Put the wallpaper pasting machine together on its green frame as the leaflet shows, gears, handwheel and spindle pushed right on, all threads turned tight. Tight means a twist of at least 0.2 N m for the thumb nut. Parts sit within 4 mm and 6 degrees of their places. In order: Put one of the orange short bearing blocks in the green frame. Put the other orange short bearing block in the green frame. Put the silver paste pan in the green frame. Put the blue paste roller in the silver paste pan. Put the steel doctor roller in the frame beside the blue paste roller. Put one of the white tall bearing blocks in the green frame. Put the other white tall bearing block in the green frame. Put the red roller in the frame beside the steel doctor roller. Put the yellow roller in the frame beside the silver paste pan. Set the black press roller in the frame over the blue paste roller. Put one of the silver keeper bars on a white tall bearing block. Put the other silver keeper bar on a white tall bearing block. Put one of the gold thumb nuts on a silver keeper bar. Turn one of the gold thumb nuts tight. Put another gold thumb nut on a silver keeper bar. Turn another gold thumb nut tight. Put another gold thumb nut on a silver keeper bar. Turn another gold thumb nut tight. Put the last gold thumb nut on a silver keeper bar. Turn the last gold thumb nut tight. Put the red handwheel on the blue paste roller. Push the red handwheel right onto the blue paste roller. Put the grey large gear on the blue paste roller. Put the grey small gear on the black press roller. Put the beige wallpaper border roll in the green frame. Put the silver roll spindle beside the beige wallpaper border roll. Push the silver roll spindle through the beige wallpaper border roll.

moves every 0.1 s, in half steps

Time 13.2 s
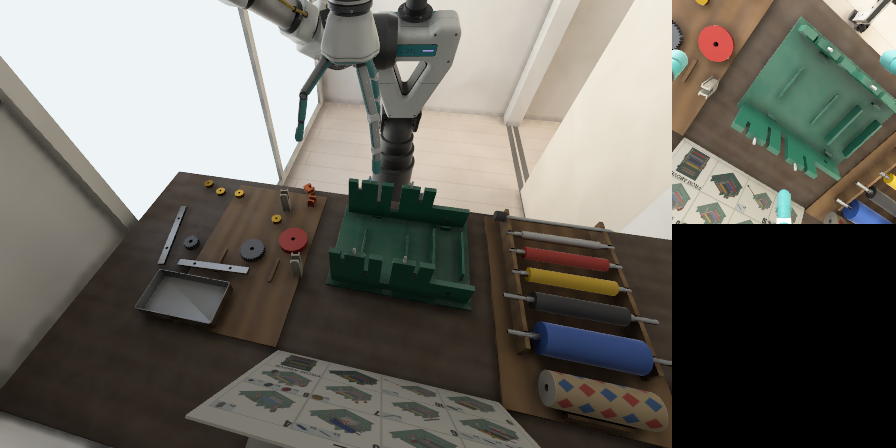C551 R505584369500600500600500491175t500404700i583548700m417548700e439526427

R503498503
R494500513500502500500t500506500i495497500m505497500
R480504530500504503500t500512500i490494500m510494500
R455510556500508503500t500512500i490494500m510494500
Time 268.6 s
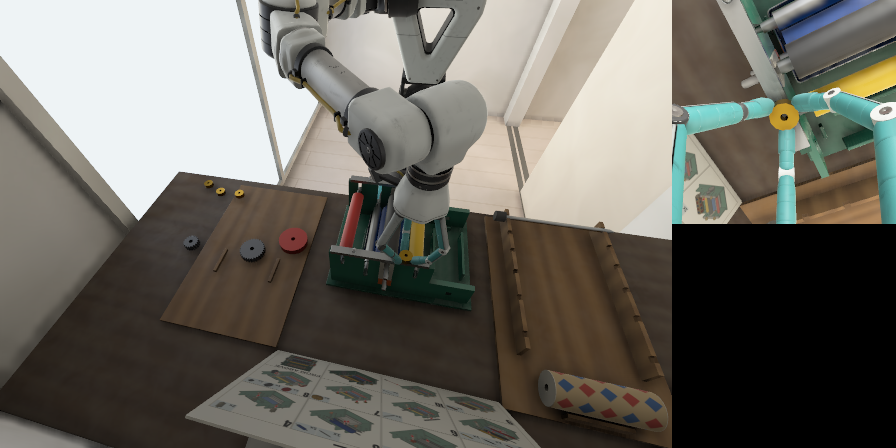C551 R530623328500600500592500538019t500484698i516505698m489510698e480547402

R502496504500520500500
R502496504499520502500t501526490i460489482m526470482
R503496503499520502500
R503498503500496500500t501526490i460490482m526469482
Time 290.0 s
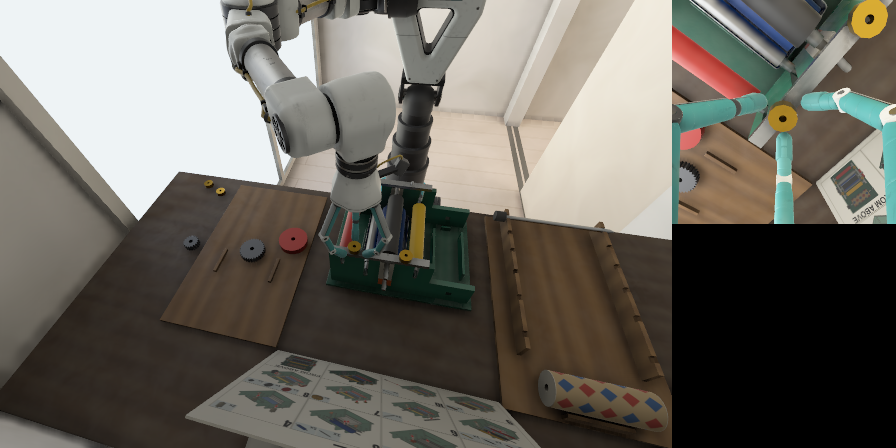C551 R506622333500600500503500400036t500476700i521512699m479512700e462549411

R502498501500440500500
hold
hold
hold
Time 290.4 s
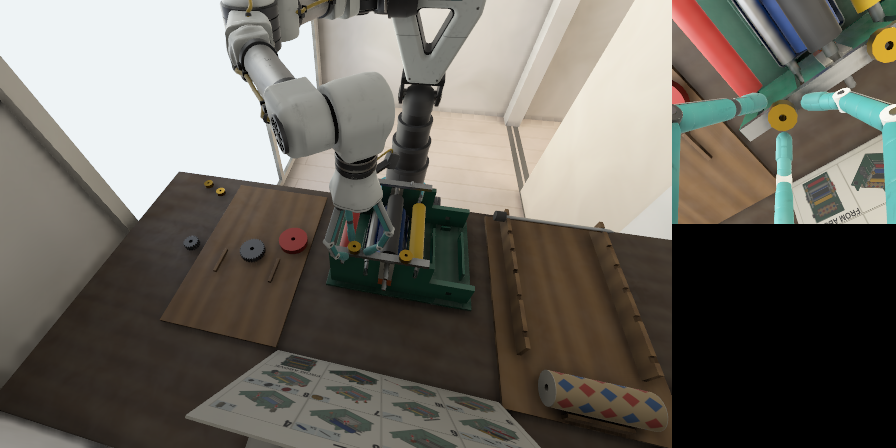C551 R505622333500600500520500402036t500476700i521512699m479512700e462549411

hold
Rt500505500i496498501m505497500
R503496503500506500500
R503496503500524500500t500505500i496497500m505497500
R502496501500546500500t500501499m502499499
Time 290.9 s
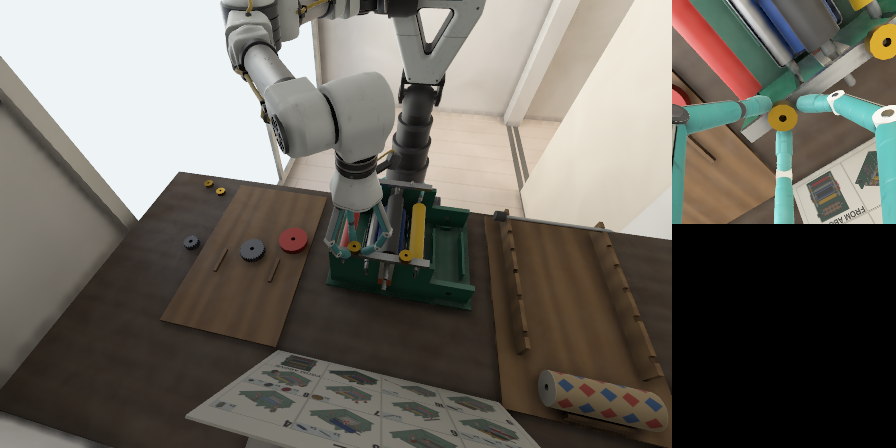C551 R506622333500600500513500401025t500481700i517510700m484510700e462549411

R502498501500580500500t500506498i492495497m508495497
R502498501500610500500t500511497i486492495m514492495e503496497
R503498503500630500500i488494496m512492496
R503496503500640500500t500511496i487493495m513491495
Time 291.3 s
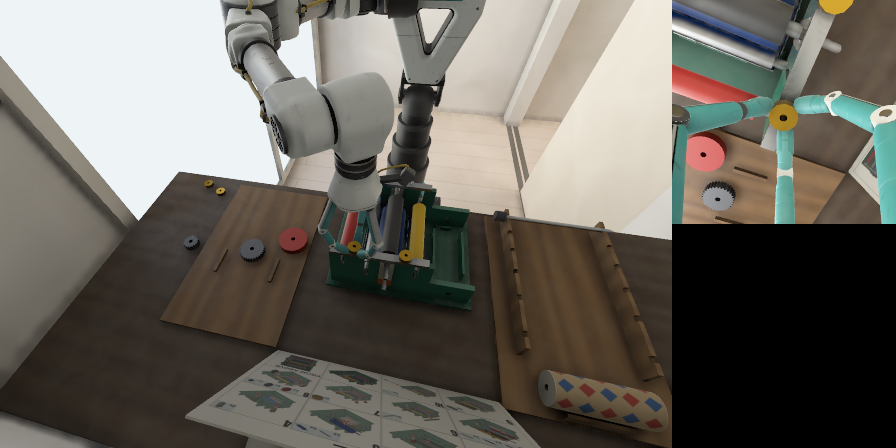C551 R505622333500600500455500411021t500483699i515508699m486509699e462548411

R504496501500644500500
R504496501500644500500t500511497
R504496501500644500500t500511497i486492495m514490495
R504496501499644502500t500513496i484491494m516488493
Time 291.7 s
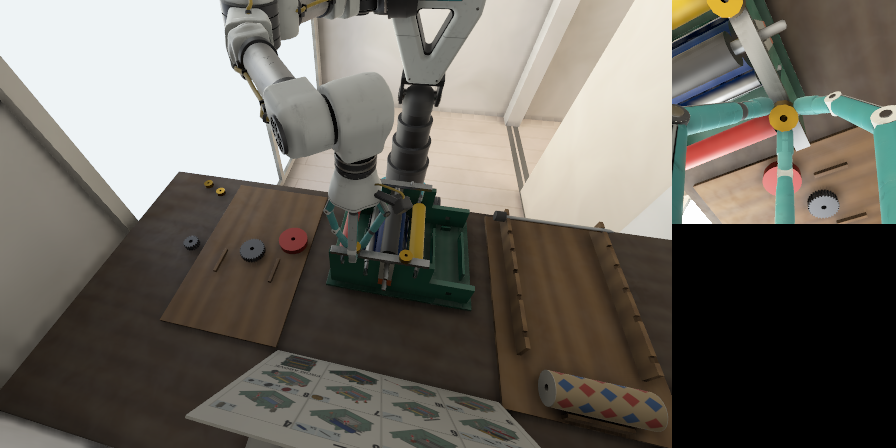C551 R505622333500600500408500461021t500483699i514508699m486509699e462548411

R504498501499644502500t500514495i483490493m517488492
R504498501500644500500t500515495i481489492m519486491e504492498
R503496500500644500500
R502496501500644500500
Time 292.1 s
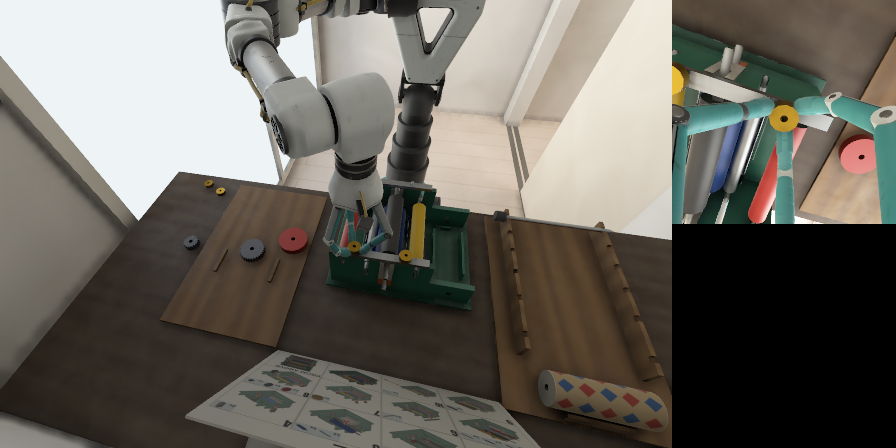C551 R505622333500600500412500548020t500484698i514508699m486509699e462547411

R503496503500644500500
R504496501500644500500
R504496501500644500500
R504496501499644502500
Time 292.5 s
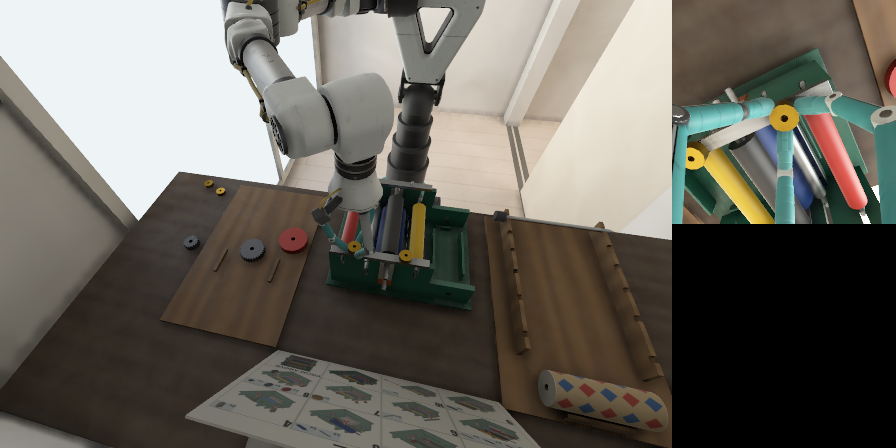C551 R505622334500600500474500596020t500484698i514508699m486509699e462546412

R504496501499644502500
R503496500499644502500
R503496500500644500500
R503496500500644500500
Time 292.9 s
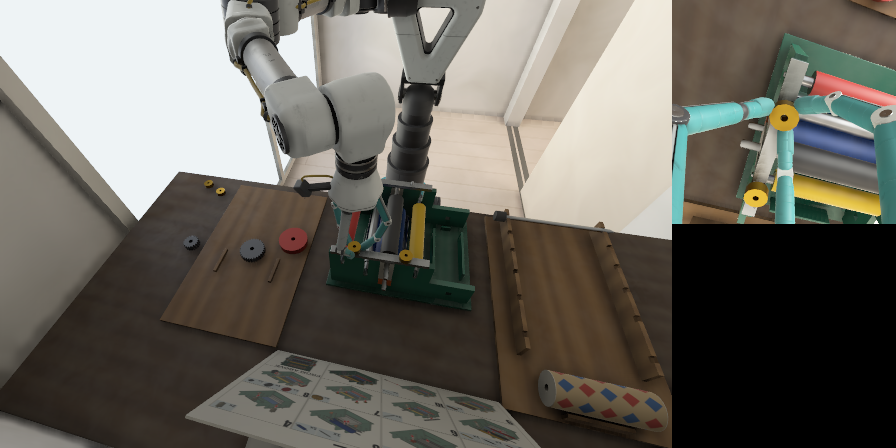C551 R505622334500600500542500591020t500484698i514508699m487509699e462546412

R503496500500644500500e503492500
R503496500500644500500
R503496500500644500500
R502496501500644500500
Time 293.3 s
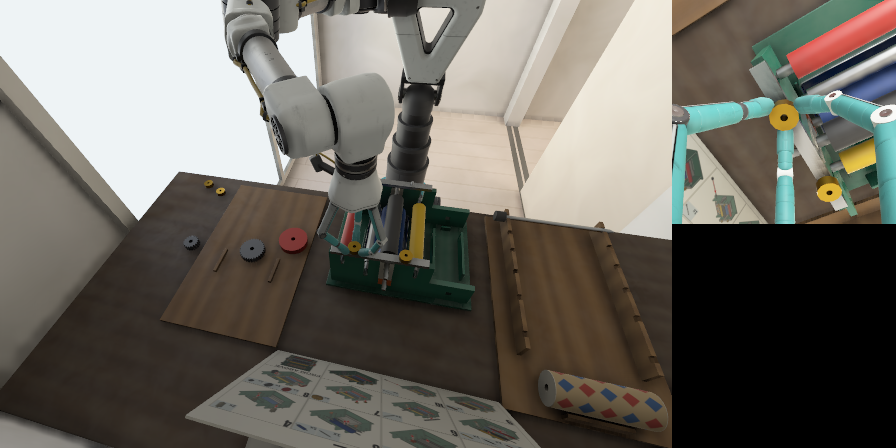C551 R505622333500600500595500532020t500484698i515508699m487509699e462544412

R502496501500644500500
R503496503499644502500i479490492m517487492
R504496501499644502500t500512496i482492493m514488494
R504496501500636500500t500511497i485493495m512489495
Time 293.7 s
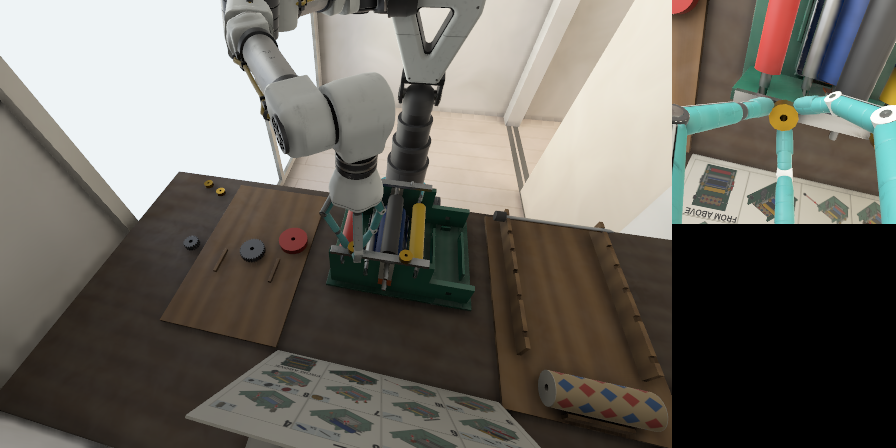C551 R505622334500600500584500446020t500483698i514508699m486508699e462543412

R503496500500598500500t500510497i486493495m512490495
R502496501500556500500m512491495
hold
hold
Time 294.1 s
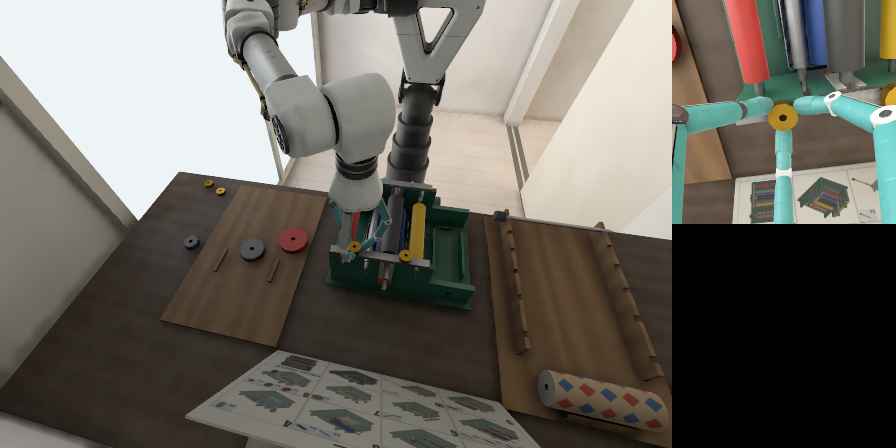C551 R506622333500600500562500421021t500483699i514508699m486508699e463543412

hold
hold
R502496501500498500500t500506499i493497498m506496498
R502496501500492500500t500499500i499500500m500500501
R502496501500474500500i501500500m499500500
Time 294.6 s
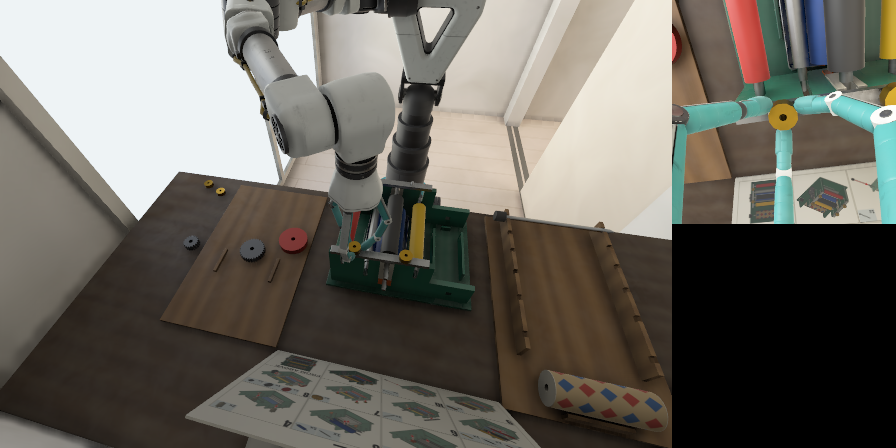C551 R506622333500600500563500423023t500481699i515509699m485509700e462543412

R503498503500450500500t500499500i501501500m499501500
R503498503500414500500t500498499i502501499m498501499
R503498503500382500500t500497500m498502500e501504498
R503498503500360500500t500497500i502501500m497501500
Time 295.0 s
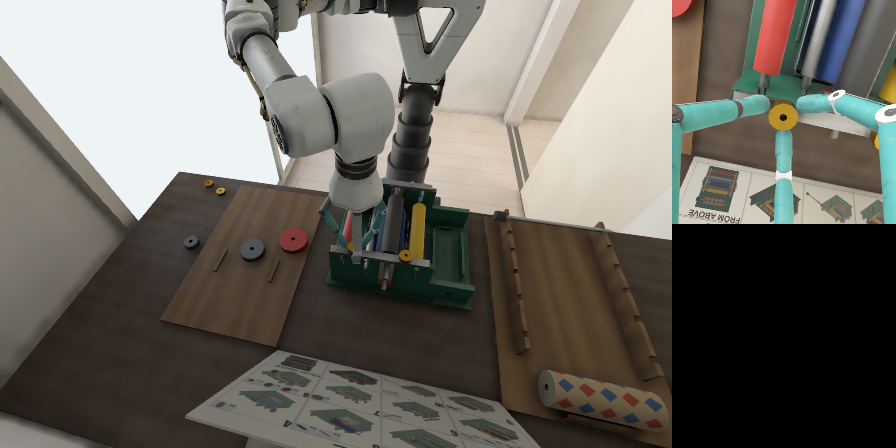C551 R505622333500600500592500461028t500478699i517510698m483510699e462543412

R502498501500350500500i503502500m497502500
R503498503500346500500i503502501
R502498501500346500500t500499501
R502496501500346500500
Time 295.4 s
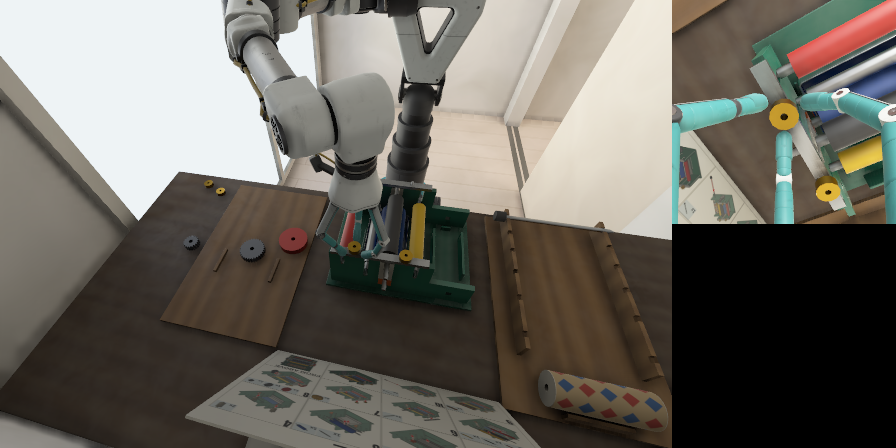C551 R505622333500600500590500544034t500477700i520512699m480511699e462544412

R503498503500346500500m499500500
R503498503500346500500
R503498503500346500500
R502496501500346500500
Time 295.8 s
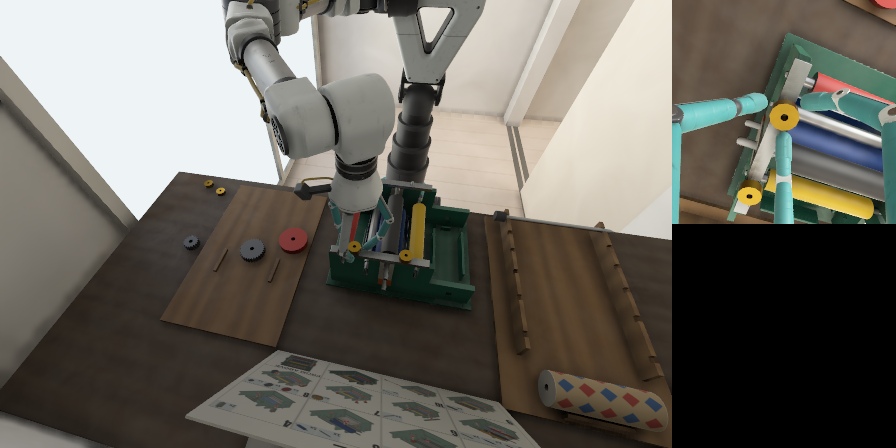C551 R505622334500600501526499597035t500476700i520512699m479511699e462546411

R502496501500344500500
R503496503498344499500e498504499
R503498503498346499500
R503498503498346499500
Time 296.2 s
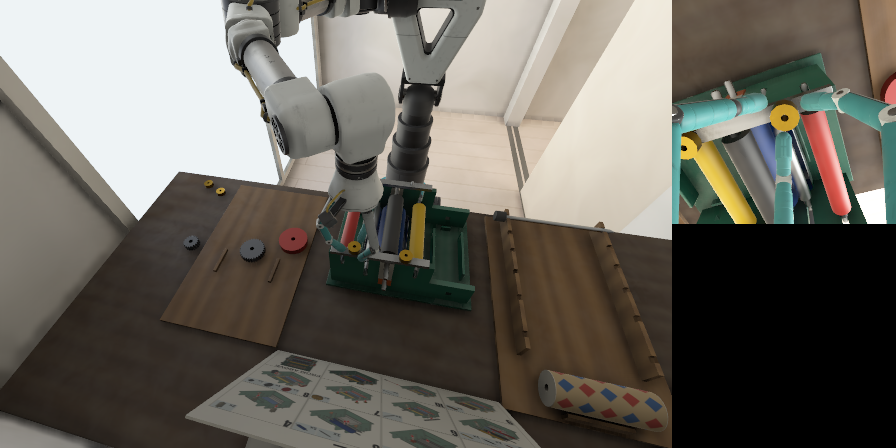C551 R505622334500600500443500582035t500476700i520512699m479511699e462546411

R502496501500346500500
R502498501500346500500
R502498501500346500500
R503498503500346500500
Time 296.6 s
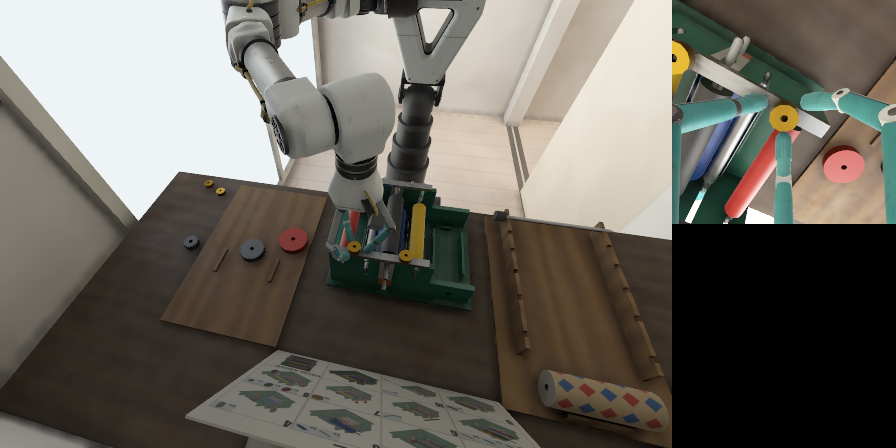C551 R505622333500600500401500510035t500476700i520512699m479511699e462547411

R503498503500346500500
R503498503500346500500e503504497
R502498501500346500500
R502498501500346500500
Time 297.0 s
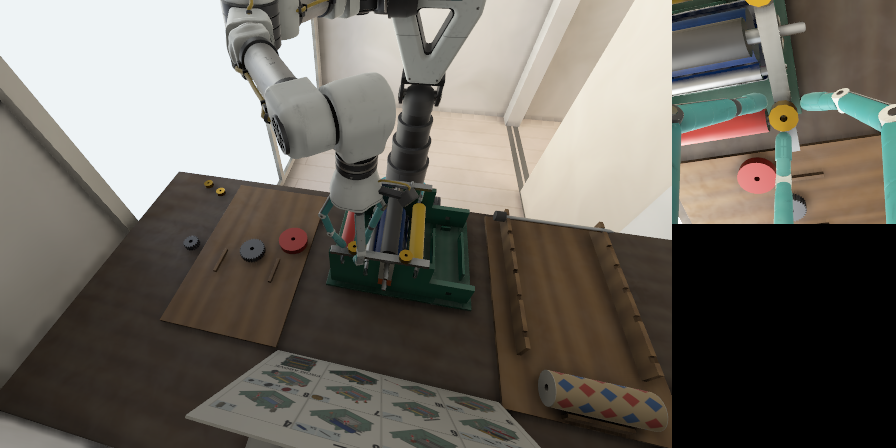C551 R505622333500600500420500440035t500476700i520512699m479511699e462548411

R503496503500346500500
R503498503500346500500
R502496501500352500500
R502498501500392500500
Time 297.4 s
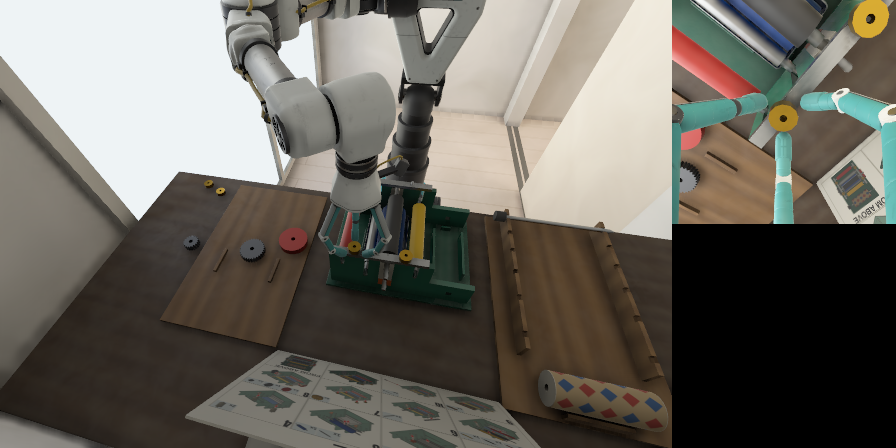C551 R505622333500600500503500400035t500476700i520512699m479511699e462549411

hold
hold
hold
hold
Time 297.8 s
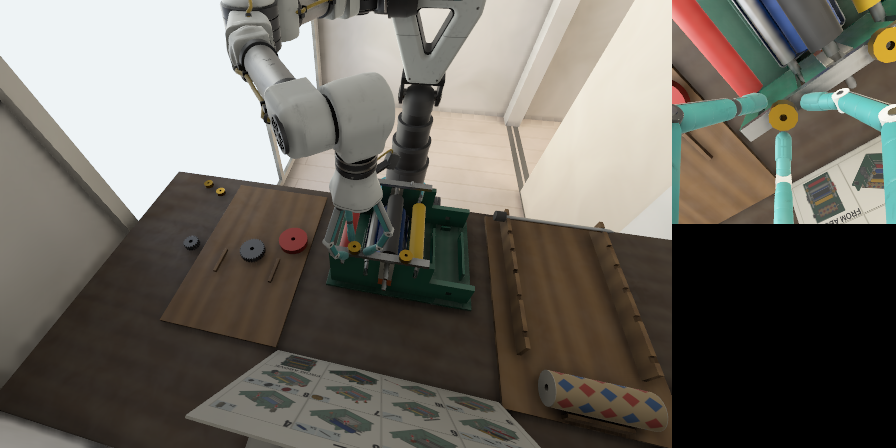C551 R505622333500600500519500402035t500476700i520512699m479511699e462549411

hold
R503496503500502500500t500506499i496498500m504498500
R503496503500506500500
R503496503500524500500t500505500i496497500
R502498501500546500500t500503500i496497500m503498500
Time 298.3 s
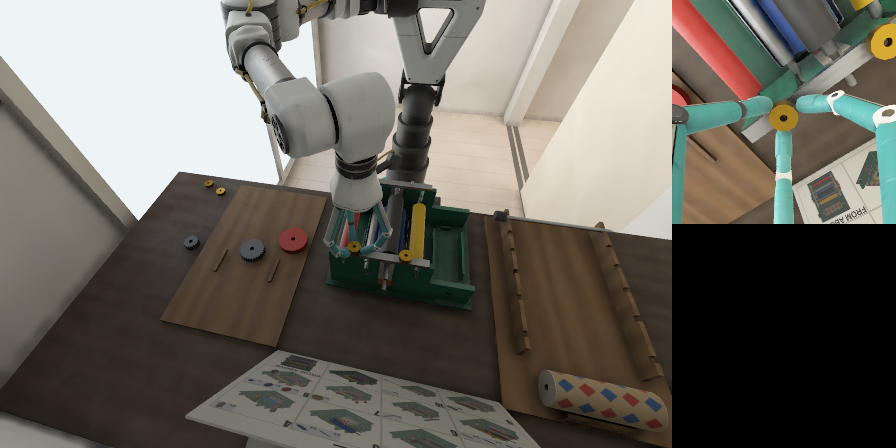C551 R505622334500600500513500401025t500482700i516509699m483509699e462549411

R502498501500580500500t500499500i497498500m503498500e503496497
R503498500500610500500t500503499i496498499m503498499
R503498500500630500500t500510497i488495496m510494497
R503498503500640500500t500516495i480490492m518489493
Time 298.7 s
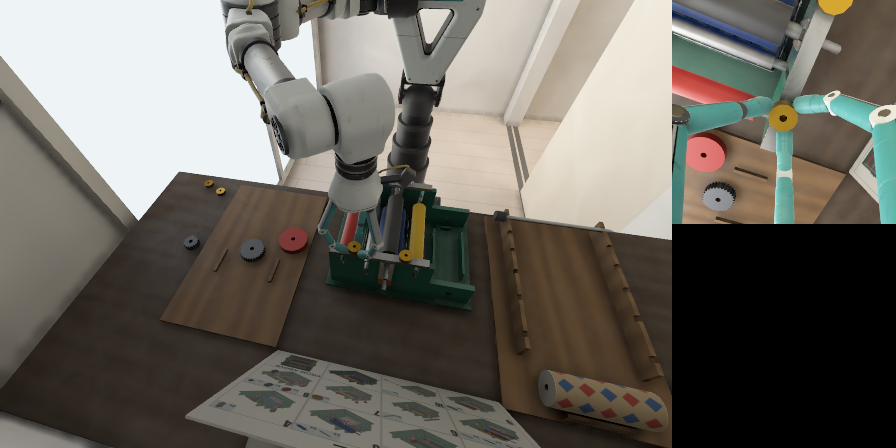C551 R505622333500600500455500411021t500483699i514507699m485509699e462548411

R503498503499642502500t500517494i480489491m519488492
R503496503499644502500
R502496501499644502500t500515495
R502496501500644500500i480490492
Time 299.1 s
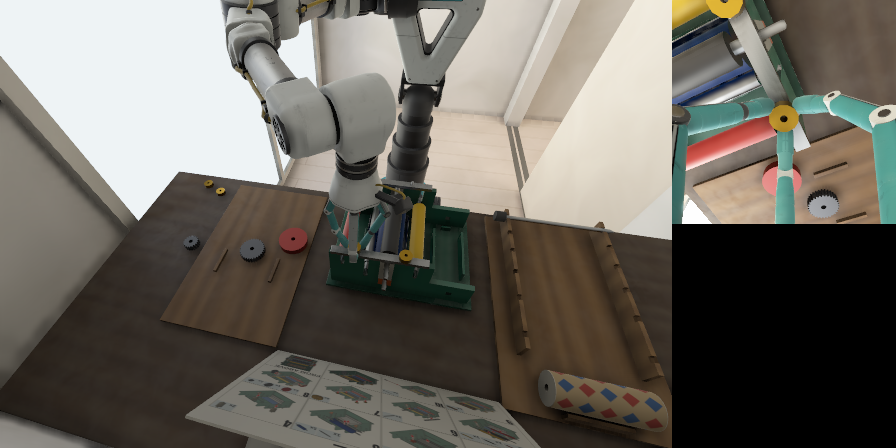C551 R505622333500600500405500470020t500484699i514507699m486509699e462548411

R502496501500644500500
R503496503500644500500e503494500
R503496503500644500500
R503496503499644502500
